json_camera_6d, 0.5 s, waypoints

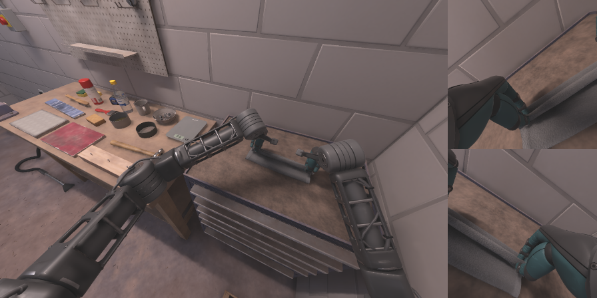R 323 75 575, 1 67 74, 50 -65 58, 1, tips 17 42 122, 21 59 125, 4 57 125, -13 54 122. L 147 -6 651, 1 67 74, -49 65 -58, 0, tips 15 -37 125, 21 -54 126, 3 -51 126, -12 -47 121. Base. Head 24 47. Camera 594, 0 -68 -73
{"right": {"position": [0.323, 0.075, 0.575], "rotation": [-0.864, -0.370, 0.340, 0.503, -0.645, 0.575], "gripper": 0.001, "thumb": [0.017, 0.042, 0.122], "index": [0.021, 0.059, 0.125], "middle": [0.004, 0.057, 0.125], "ring": [-0.013, 0.054, 0.122]}, "left": {"position": [0.147, -0.006, 0.651], "rotation": [0.869, 0.362, -0.337, -0.494, 0.647, -0.581], "gripper": 0.000, "thumb": [0.015, -0.037, 0.125], "index": [0.021, -0.054, 0.126], "middle": [0.003, -0.051, 0.126], "ring": [-0.012, -0.047, 0.121]}, "base": [0.000, 0.000, 0.000], "head": [0.420, 0.819]}

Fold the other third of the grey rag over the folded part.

{"right": {"position": [0.319, 0.085, 0.576], "rotation": [-0.865, -0.370, 0.340, 0.502, -0.643, 0.578], "gripper": 0.000, "thumb": [0.017, 0.051, 0.119], "index": [0.020, 0.050, 0.122], "middle": [0.004, 0.055, 0.123], "ring": [-0.013, 0.054, 0.122]}, "left": {"position": [0.144, 0.005, 0.653], "rotation": [0.869, 0.361, -0.337, -0.494, 0.644, -0.583], "gripper": 0.000, "thumb": [0.017, -0.059, 0.117], "index": [0.020, -0.040, 0.121], "middle": [0.004, -0.044, 0.123], "ring": [-0.012, -0.047, 0.121]}, "base": [0.000, 0.000, 0.000], "head": [0.417, 0.820]}
